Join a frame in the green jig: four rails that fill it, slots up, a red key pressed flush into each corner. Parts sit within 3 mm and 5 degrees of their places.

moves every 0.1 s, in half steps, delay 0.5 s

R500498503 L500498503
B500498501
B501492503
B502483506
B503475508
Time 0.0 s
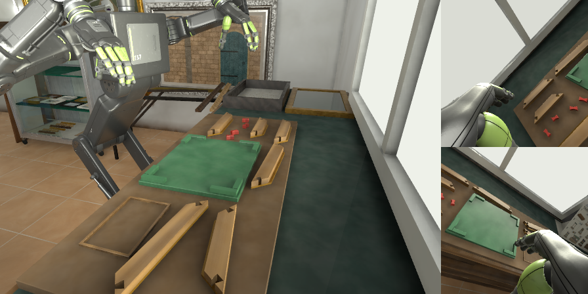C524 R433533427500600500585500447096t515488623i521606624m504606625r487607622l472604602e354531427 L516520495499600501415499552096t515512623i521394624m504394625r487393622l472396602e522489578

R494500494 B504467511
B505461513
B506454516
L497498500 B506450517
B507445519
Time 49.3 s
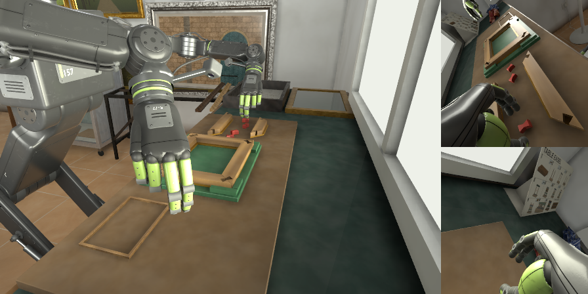C524 R483561335500600499529499404043t515517624i524576625m506576625r490541566l479539560e404493334 L526579496499600500523500597042t515482624i523425625m507424625r490460566l478461559e469523552

L496496498
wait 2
L498498501
L498502501t500488500i500511500m500511500
L498508501501498502500
L497514499t500498500i500501500m500501500
L497518499t501490498i500504499m499504499r500500499l501500499
L497516499t500497500i500502500m500502500r499500500l501500500
L497510499t501488497i499508498m500508498r500500498l500500499
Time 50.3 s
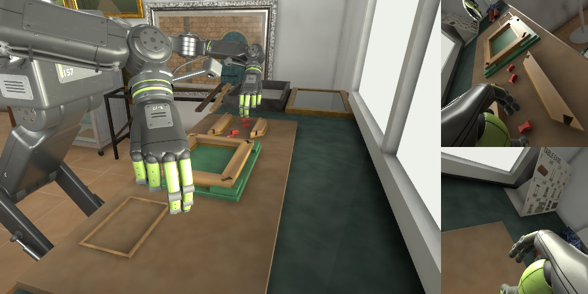C524 R483561335500600499529499404043t515517624i524576625m506576625r490541566l479539560e404493334 L526579496499600500523500597041t515481624i523425625m507425625r490460566l478461559e469523553

L500504500t502482493i499511497m500510496r500500497l500500497
Lt500499500i500500501m500500501r500500501l500500501
L497498499t500498500i500500501m500500501r500499500l501500500
Lt499512504i501496502m500496503r500500502l500500502
Lt499512503m500498501
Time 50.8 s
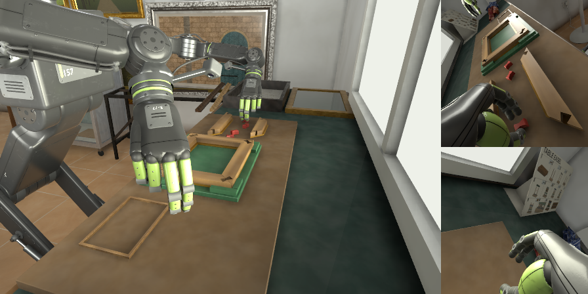C524 R483561335500600499529499404043t515517624i524576625m506576625r490541566l479539560e404493334 L525583496498600501522500597018t515468624i523435625m506435625r490460565l479461559e469525552

Lt499512502i500498500
Lt500495501i500506500m500505500
Lt500492500
Lt500491499i500506500m500505500
Lt500492499i500507500m500506500
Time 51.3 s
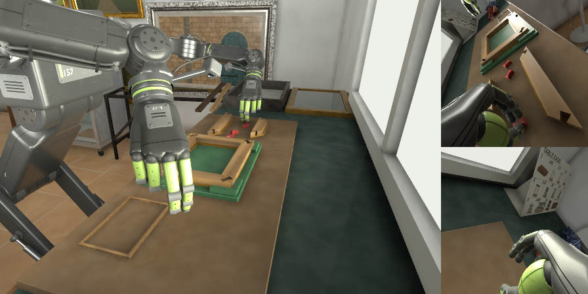C524 R483561335500600499529499404043t515517624i524576625m506576625r490541566l479539560e404493334 L526583496499600501522500597014t515466624i524437626m506437625r490460565l479461559e469525552

Lt500498500m500506500
Lt501495498i499503498m500502498
Lt501489496i499503497m499502497r500499498l501500498
Lt502484494i499504497m499503497r500500497
L497496499t501487496i499505498r500500497l501500497
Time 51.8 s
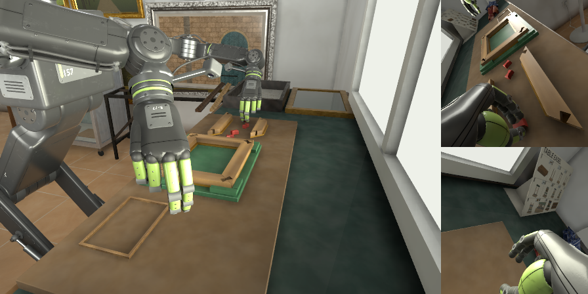C524 R483561335500600499529499404043t515517624i524576625m506576625r490541566l479539560e404493334 L526583496498600501522500597008t515465625i524442626m506442626r490460566l478461559e469525552

L497480499i498506498m500506498r500500497
L495460496502504499500r500500497l501500498
L484442479502510499500r500500497l500500498
L472436456500516500500
L459452434500520500500r500499497l500500498e512482485
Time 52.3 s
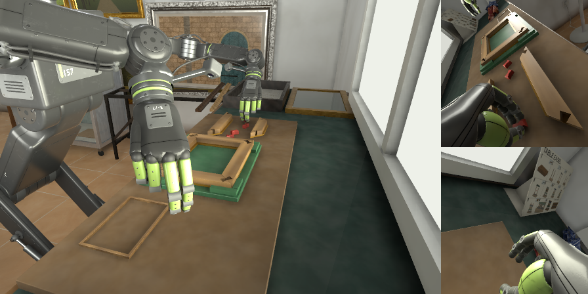C524 R483561335500600499529499404043t515517624i524576625m506576625r490541566l479539560e404493334 L526583496498600501522500597005t515463624i524443625m506442625r490460564l479461558e469525552

L449474419500520500500
L446490414500520500500r500499498l500499498
L445496412498520501500
L445498412498520501500
L445498412500520500500r499499499l500499499e523502454
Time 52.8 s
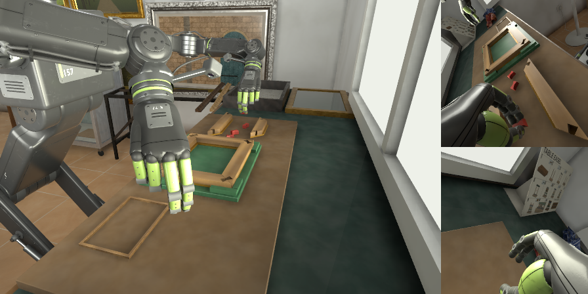C524 R483561336500600499529499404043t515517624i524576625m506576625r490541566l479539560e404493334 L522571490499600501531499595005t515464624i523444625m506443625r490460560l479461554e471521551

L445498412500520500500e524500449
L445498412500520500500e524502441
L443498413500520500500r500498499l500499499
L446498414499520498500
L446498414498520501500
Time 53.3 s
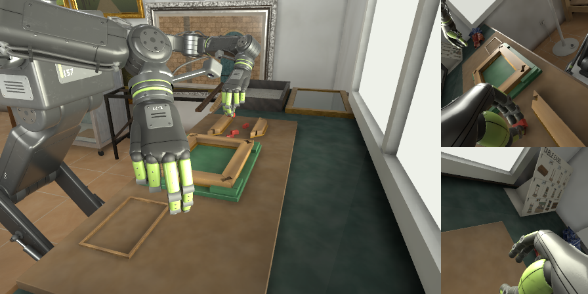C524 R483561335500600499529499404043t515517624i524576625m506576625r490541566l479539560e404493334 L508570466499600501549499587005t515464624i523444625m506443625r490459557l478460552e476522541

L446498414498520501500e515502424
L446498414499520498500e511500419
L446498414499520498500e507502412
L444498415500520500500e502500408
L446498414498520501500e495502405
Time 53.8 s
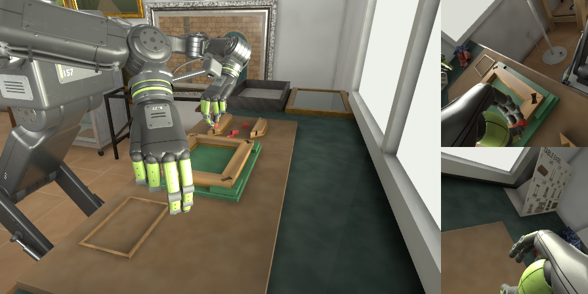C524 R483561335500600499529499404043t515517624i524576625m506576625r490541566l479539560e404493334 L493570442500600502564499577005t515464624i523444625m506443625r490457556l478458551e482524523

R499496503 L446498414498520501500e489500402
L446498414499520498500
L448502417499520498500
L451506425497518499500
L464514445498514501500
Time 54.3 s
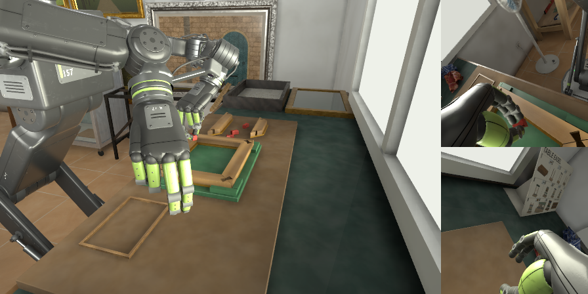C524 R482561335500600499529499404043t515517624i524576625m506576625r490541566l479539560e404493334 L479570417500600502578499563005t515464624i523444625m506443625r490457556l478458551e483523499

L478518467500510500500
L490512488
hold
hold
L499498503
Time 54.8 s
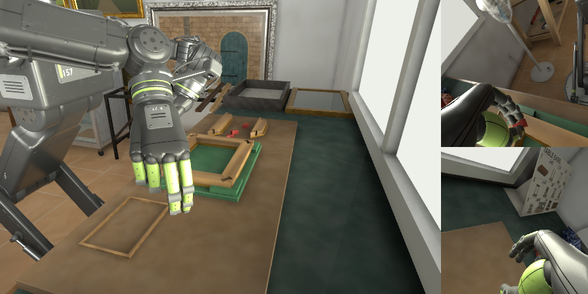C524 R483561335500600499529499404043t515517624i524576625m506576625r490541566l479539560e404493334 L465571395500600501588500548005t515464624i523444625m506443625r490457556l478458551e477524475

L499500503499500498500
L498502504497500495500
L496506505497498492500
L496506505
L498504504
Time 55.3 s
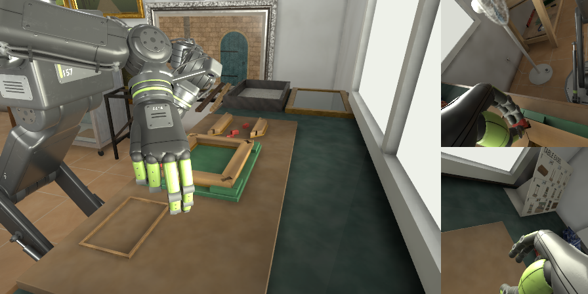C524 R483561335500600499529499404043t515517624i524576625m506576625r490541566l479539560e404493334 L463574392500600501589500545005t515464624i523444625m506443625r490457556l478458551e475525472

L499504503
L499506503e500496500
Le500496500
hold
hold
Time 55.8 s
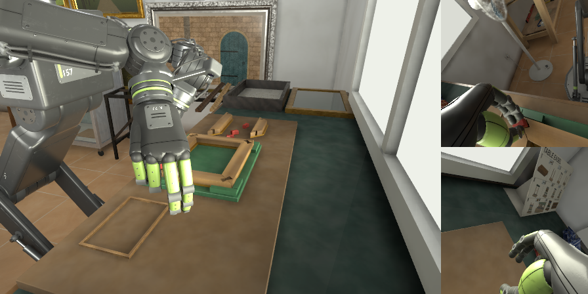C524 R483561335500600499529499404043t515517624i524576625m506576625r490541566l479539560e404493334 L463575392504600500589497546005t515464624i523444625m506443625r490457556l478458551e476526474

hold
hold
hold
L498500504
hold
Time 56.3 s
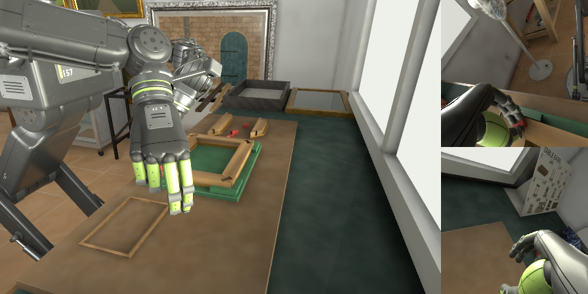C524 R483561335500600499529499404043t515517624i524576625m506576625r490541566l479539560e404493334 L463576392503600500589497546005t515464624i523444625m506443625r490457556l478458551e476525474

hold
L499498503
hold
Lt501491497i500504499m499504498
Lt500497499i500501499m500501499
Lt500501500i500499500m500499500
Lt500503500i500497500m500497500
Lt500505500i500495500m500495500
Lt500506500i500493500m500494500r500502504l501502503
Lt500503500i500493500m500496500r500501503l500501504
Li500494500r500502506l501502505
